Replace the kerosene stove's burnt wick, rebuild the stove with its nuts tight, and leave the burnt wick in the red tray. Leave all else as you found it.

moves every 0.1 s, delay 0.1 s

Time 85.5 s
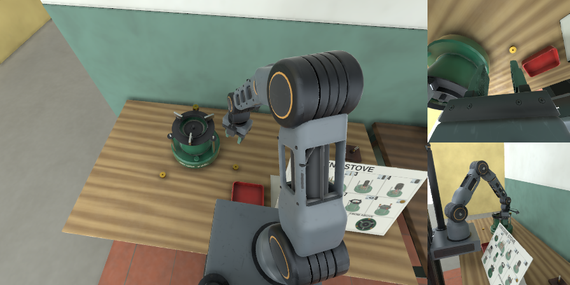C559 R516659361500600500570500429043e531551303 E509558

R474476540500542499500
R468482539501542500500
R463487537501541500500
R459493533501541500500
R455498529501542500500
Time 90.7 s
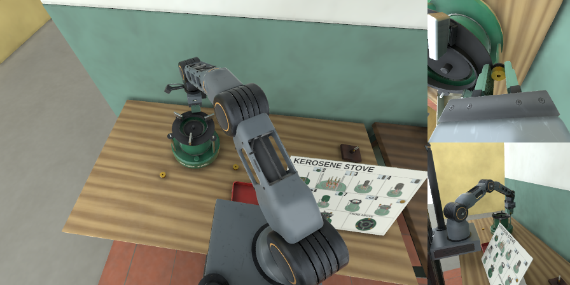C559 R477660392500600500476500597025e512582320 E509558

R500499500499442500500
R500500500499442500500
R500500500499443500500
R500500500499449500500
R500500500499459500510
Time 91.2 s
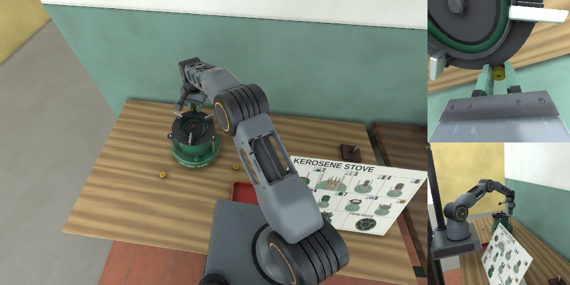C559 R477660392500600500401500515025e512581320 E509558

R500500500500477500508
hold
R500500500500499500500
hold
hold
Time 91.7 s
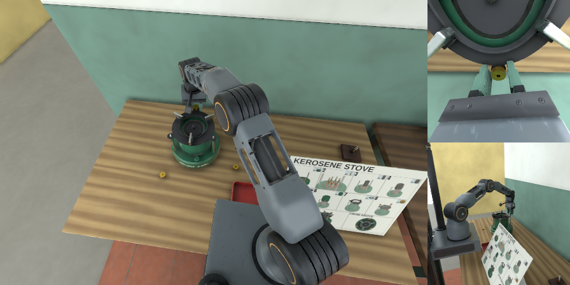C559 R477660392500600500400500494033e512581320 E509558

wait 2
R500500500500517500500
R500500500500535500500
R500499500500547500500
R501499500500554500500
R501500500500557500500
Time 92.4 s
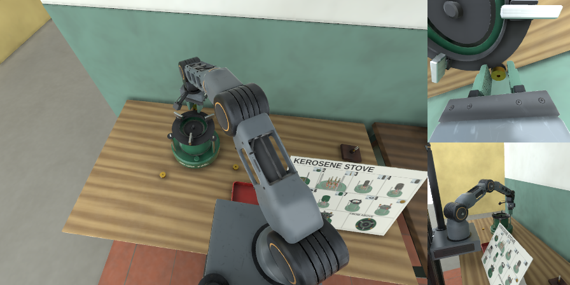C559 R477659392500600500412500548033e512581320 E509558

R500500500500558499500
R500500500500558499500
R500500500501558500500
R500500500501558500500
R500500500500558500500
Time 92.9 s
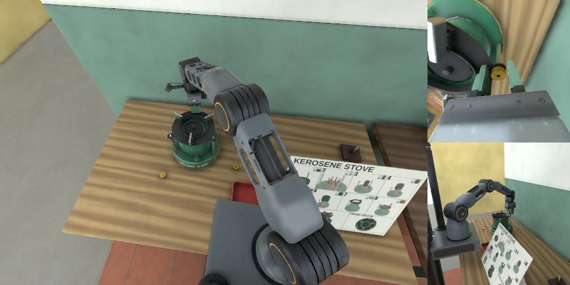C559 R477660392500600500504500600033e512581320 E509558

R500500500500558500500
R500500500500559500500
R500499500500559500500
R500500500500558499500
R500500500500558499500
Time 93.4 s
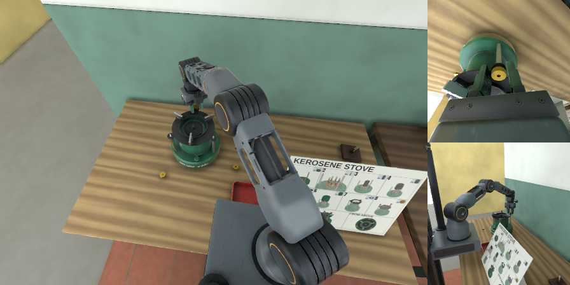C559 R477659392500600500592500540033e512582320 E509558

R500500499501558500500
R500499500501558500500
R500499500500558500500
R501501500500558500500
R501500500500558500500
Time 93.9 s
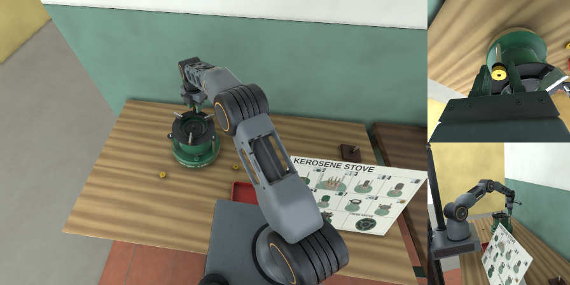C559 R477660392500600500569500428033e512582320 E509558

R500500500501558500500
R500500500501558499500
R500500500500558499500
R500500500500557500500
R500500500501550500500
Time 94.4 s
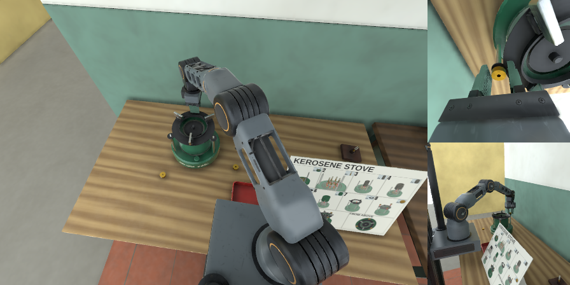C559 R477660392500600500477500403033e512582320 E509558

R500499500501540500468
R500500500500524500500
hold
hold
R500500500
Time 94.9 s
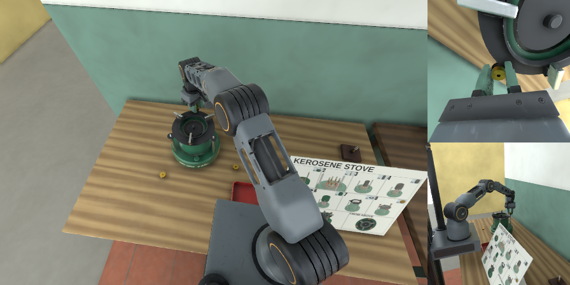C559 R477660392500600500433500426025e512582320 E509558

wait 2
R500500500500483500500
R500500500500465500500
R500500500500453500500
R500500500499446500500
R500500500499443500500
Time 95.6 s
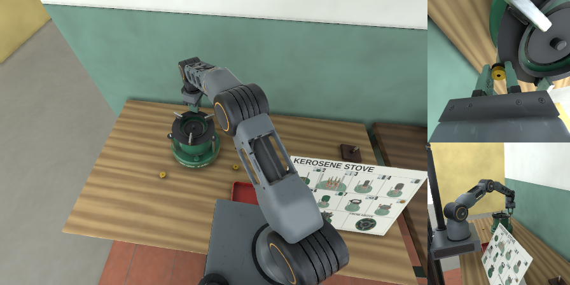C559 R477659392500600500483500401024e512582320 E509558

R500500500499442501500
R500500500499441501500
R500500500499442500500
R500500500499442500500
R500500500499442500500
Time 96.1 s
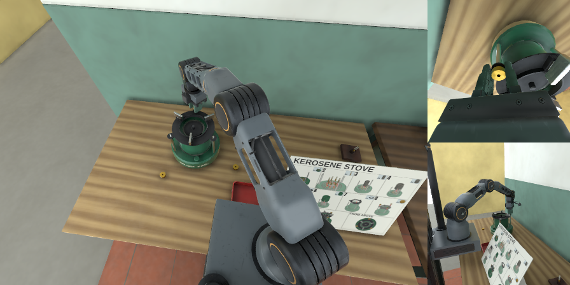C559 R477659392500600501574500432024e512581320 E509558

R500500500499442500500
R500500500499442500500
R500500500499441500500
R500500500500441500500
R500500500500442500500
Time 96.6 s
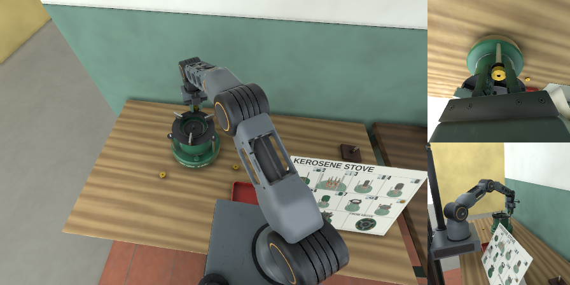C559 R477659392500600500593500536024e512581320 E509558

R500500500500442500500
R500500500499442500500
R500500500499442500500
R500500500499442501500
R500500500499442501500
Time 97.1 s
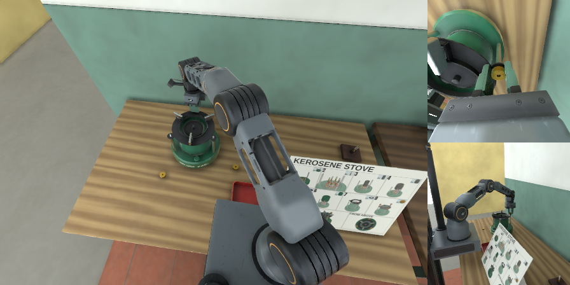C559 R477659392500600500509500600024e512581320 E509558

R500500500499442500500
R500500500499442500500
R500500500499442500500
R500500500499443500500
R500500500499449500500
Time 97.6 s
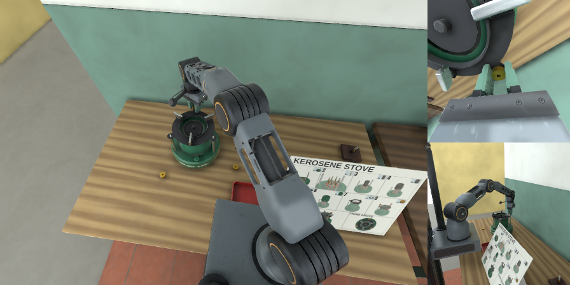C559 R477659392500600500415500552024e512581320 E509558

R500500500499459500510
R500500500500477500508
R500500500500492500500
hold
hold
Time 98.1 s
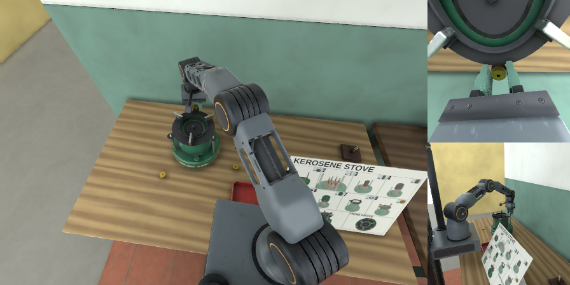C559 R477659392500600500400500494032e512581320 E509558

hold
R500500500500517500500
R500500500500535500500
R500500500500547500500
R501499500500555500500
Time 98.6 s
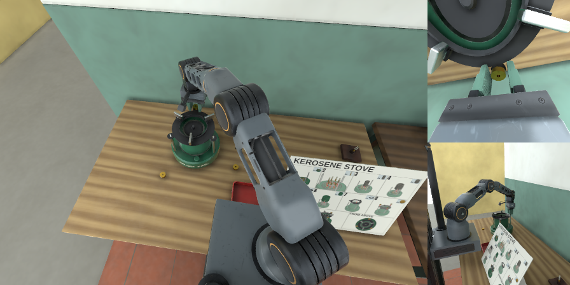C559 R477659392500600500408500538032e512582320 E509558

R501499500500558499500
R500500500501558499500
R499501500501558499500
R500500500500558500500
R500500500500558500500
